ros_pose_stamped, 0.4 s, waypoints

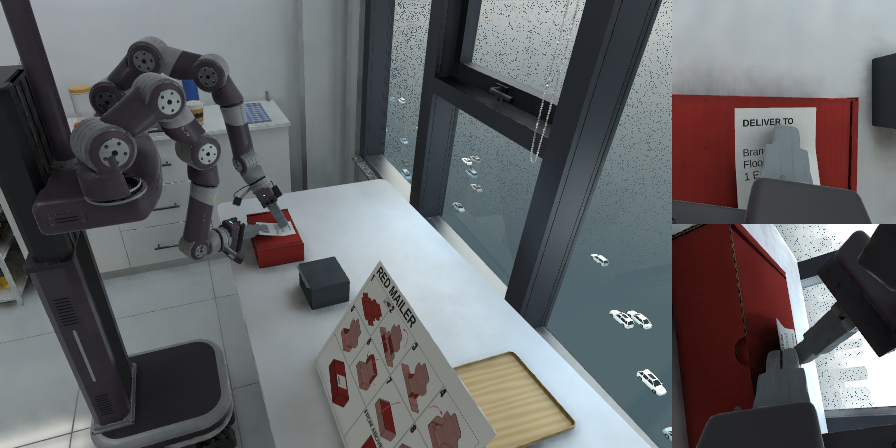R 392 -15 86, 85 47 -21, 25 0 97, 0. L 475 -6 86, 37 -43 -82, -19 -90 39, 0. Base. Camera 226 -1199 838, 29 80 -53, 94 -33 1
right_pose: {position: {x: 0.3919, y: -0.0155, z: 0.0858}, orientation: {x: 0.436, y: 0.646, z: 0.558, w: 0.285}}
right_gripper: {position: 0.0003}
left_pose: {position: {x: 0.4751, y: -0.0061, z: 0.0864}, orientation: {x: 0.953, y: -0.052, z: 0.208, w: 0.215}}
left_gripper: {position: 0.0000}
base: {forward: 0.0000, left: 0.0000, turn_left: 0.000}

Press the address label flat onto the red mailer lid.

right_pose: {position: {x: 0.3919, y: -0.0155, z: 0.0859}, orientation: {x: 0.436, y: 0.646, z: 0.558, w: 0.285}}
right_gripper: {position: 0.0002}
left_pose: {position: {x: 0.4745, y: -0.0059, z: 0.0832}, orientation: {x: 0.953, y: -0.052, z: 0.208, w: 0.215}}
